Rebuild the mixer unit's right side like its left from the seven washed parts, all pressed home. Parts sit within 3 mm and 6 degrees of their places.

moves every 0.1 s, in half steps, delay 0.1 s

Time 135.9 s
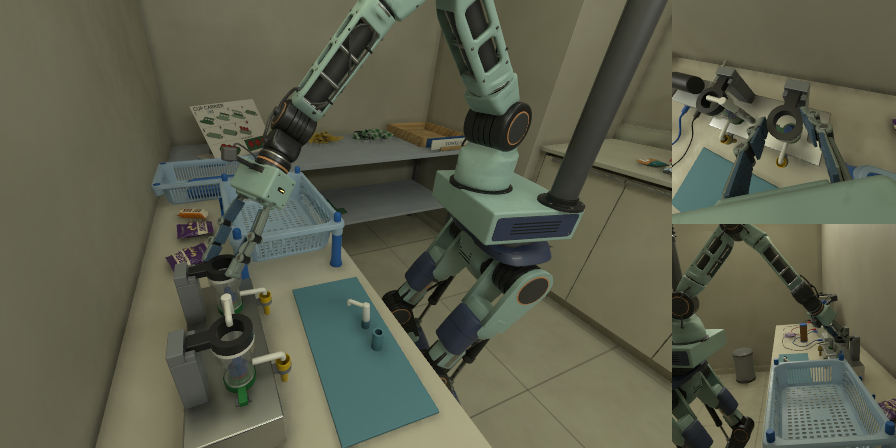C529 R452580364458574448421499562057e541465404

R500530500505500496500
hold
hold
hold
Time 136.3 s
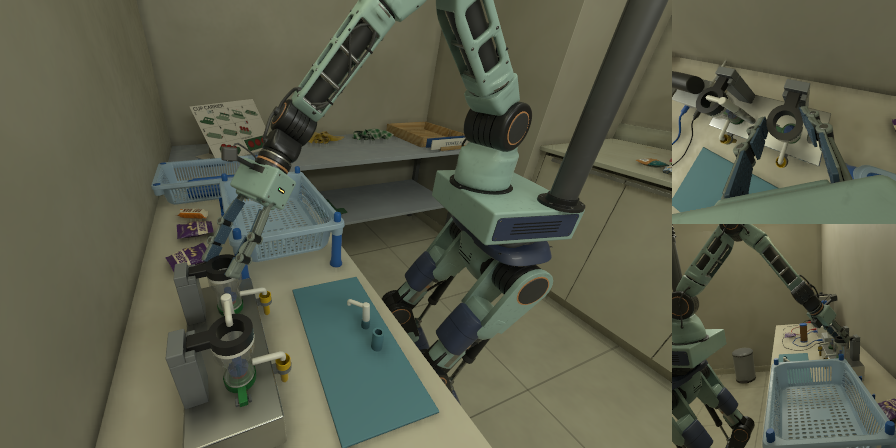C529 R452580364458574448421499562057e541465404

R497502499502500499500
R500500500
R500500500500500500500
R502500499500500500510
R500500500500500500509
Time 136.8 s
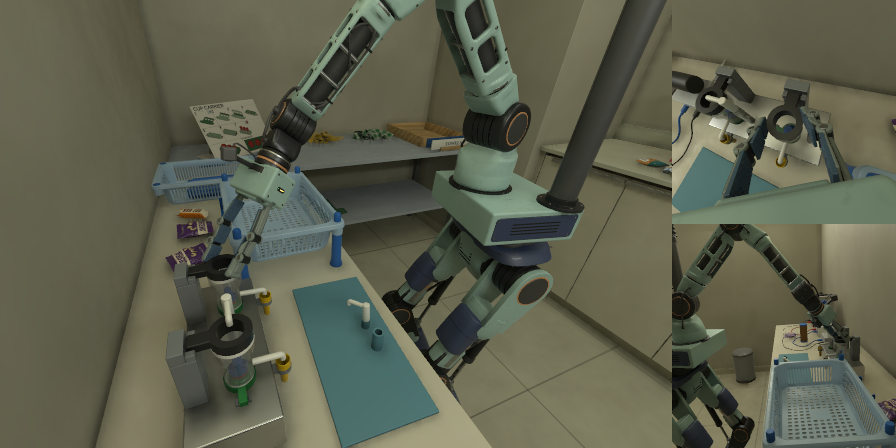C529 R452580364458574448421499562057e541464404

hold
hold
hold
hold
R518480514500506500500
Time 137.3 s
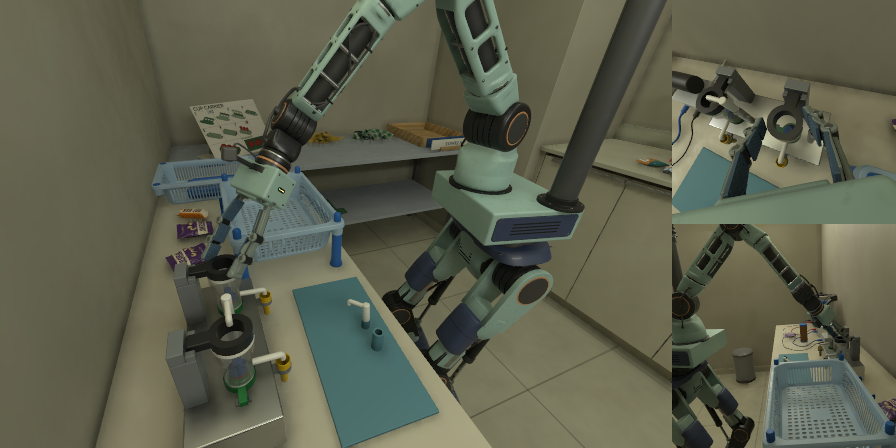C529 R452580364458574448421499562066e541464404

R542462526500512500467
R569462523500526500500
R582484511502540499500
R580502501503542497500e583470472
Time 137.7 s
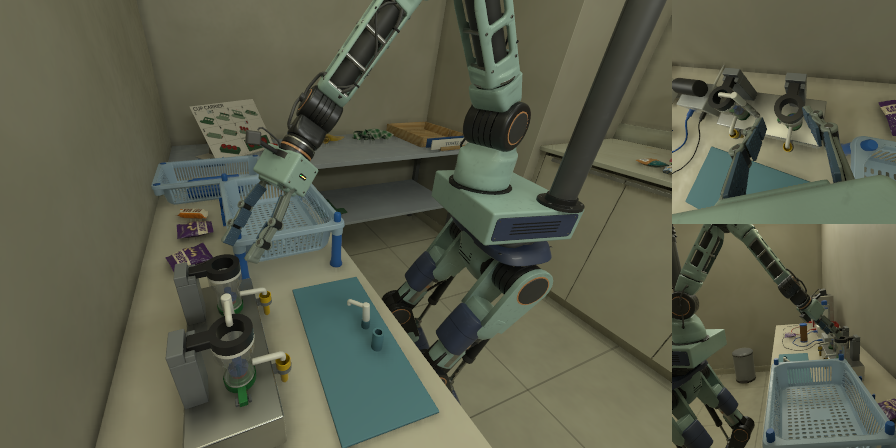C529 R464573368449574456434499575066e555454407

R572510498503542497500e580486447
R558512495501538497500e575496439
R552514495501538497500e573506433
R552512495504538499500
